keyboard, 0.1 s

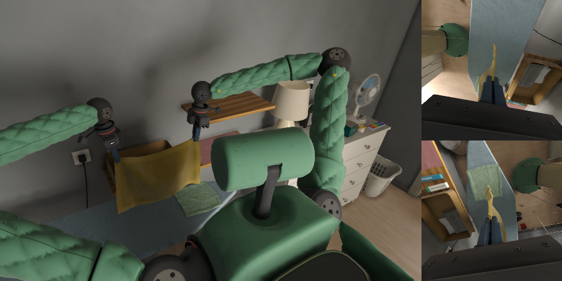R -41 614 995, -12 99 -7, 51 0 -86, 3. L -329 614 829, 12 99 7, -50 0 87, 3. Base. Camera 975, 2 53 85, 100 -4 0

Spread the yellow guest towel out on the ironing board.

R> a3 f1 w1 x3 L> a3 f1 w1 x3
